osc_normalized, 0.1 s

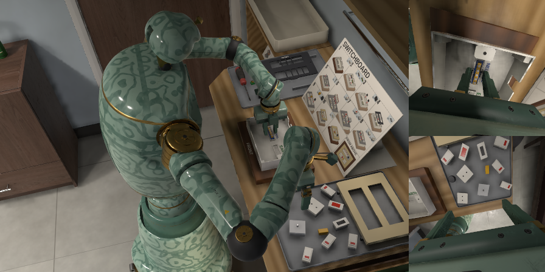R 384 -337 197, 0 0 -100, 0 -100 0, 110. L 421 27 55, 0 0 -100, 100 -4 0, 26. Base. Camera 85 -1005 1242, 6 67 -74, 97 -21 -11

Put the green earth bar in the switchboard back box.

[0.000, 0.000, 0.000, 0.000, 0.000, 0.000, -1.00, 0.003, 0.000, 0.034, 0.000, 0.000, 0.000, 0.53, 0.000, 0.000, 0.000]
